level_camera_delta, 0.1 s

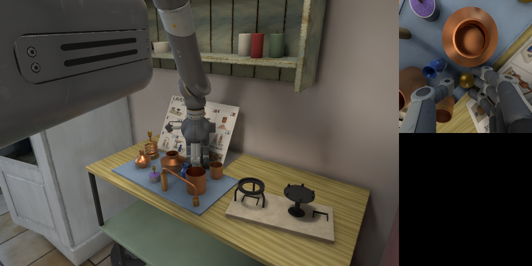R -18 452 823, 0 100 1, 5 -1 100, 29, tips 0 -24 175, 30 18 176, 0 28 178, -30 17 176. Base. Camera 484, -1 38 93, 100 2 0

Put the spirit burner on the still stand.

R500487498499500500485t500509497i500500500m500489498r500499500 B500500500
